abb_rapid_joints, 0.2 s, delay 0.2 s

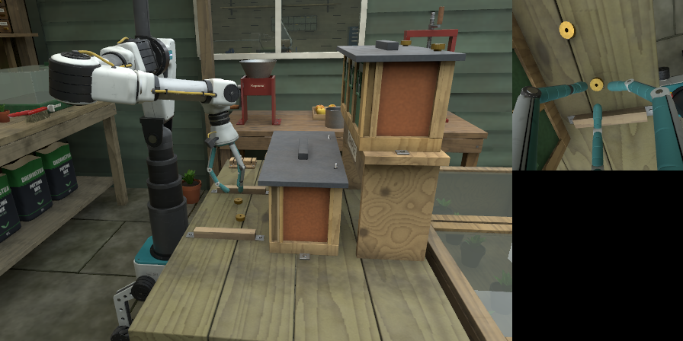R joints 106 92 -117 130 -106 73 87, 355 -348 54, 17 -1 -99, -68 73 -12, 38, tips 0 -25 199, 22 12 199, -22 12 199. Torso joints 337. Base. Camera 525 -1364 500, -10 93 -36, 100 9 -2
MoveAbsJ [106.4,91.5,-116.7,129.8,-105.7,73.1,87.3], vmax, fine, tool0;
g_MoveTo 37.5;
Set_thumb [0.0,-25.3,199.5];
Set_index [22.0,12.4,199.1];
Set_middle [-21.5,12.5,199.1];
Set_torso [336.7];
Set_base [0.0,0.0,0.0];

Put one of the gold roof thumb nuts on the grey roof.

MoveAbsJ [102.4,88.8,-119.0,126.8,-109.0,67.4,88.5], vmax, fine, tool0;
g_MoveTo 30.0;
Set_thumb [0.0,-19.8,199.5];
Set_index [17.5,9.9,199.1];
Set_middle [-17.0,10.0,199.1];
Set_base [0.1,0.0,0.0];
